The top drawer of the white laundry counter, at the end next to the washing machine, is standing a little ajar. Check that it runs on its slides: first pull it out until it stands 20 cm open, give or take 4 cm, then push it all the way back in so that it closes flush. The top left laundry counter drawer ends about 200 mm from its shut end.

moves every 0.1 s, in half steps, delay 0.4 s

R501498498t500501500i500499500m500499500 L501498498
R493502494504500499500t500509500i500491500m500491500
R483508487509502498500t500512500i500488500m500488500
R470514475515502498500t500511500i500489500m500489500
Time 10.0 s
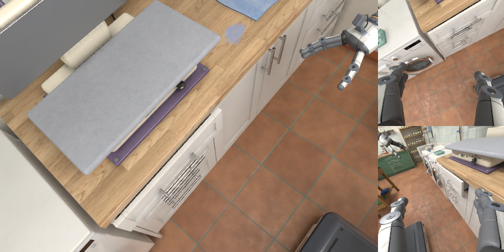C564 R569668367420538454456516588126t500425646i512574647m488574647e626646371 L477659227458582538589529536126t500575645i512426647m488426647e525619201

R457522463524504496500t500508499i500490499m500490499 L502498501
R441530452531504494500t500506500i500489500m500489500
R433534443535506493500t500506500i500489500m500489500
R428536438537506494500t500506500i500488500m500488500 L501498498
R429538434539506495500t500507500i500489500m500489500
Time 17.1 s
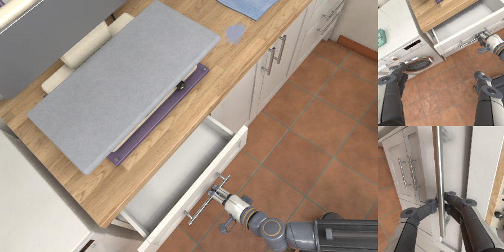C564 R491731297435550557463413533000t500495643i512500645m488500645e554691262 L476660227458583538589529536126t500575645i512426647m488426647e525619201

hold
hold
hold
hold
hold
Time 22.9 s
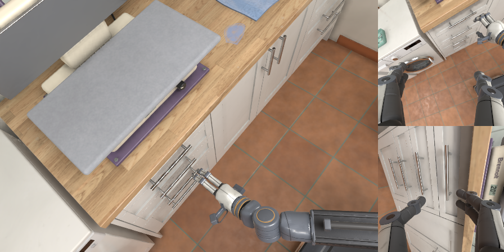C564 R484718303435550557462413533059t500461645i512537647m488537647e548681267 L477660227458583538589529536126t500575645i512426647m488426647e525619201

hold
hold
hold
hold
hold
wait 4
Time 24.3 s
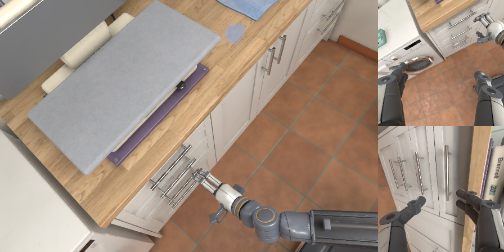C564 R484718303435550557462413533059t500461645i512537647m488537647e548681267 L477660227458583538589529536126t500575645i512426647m488426647e525619201

done
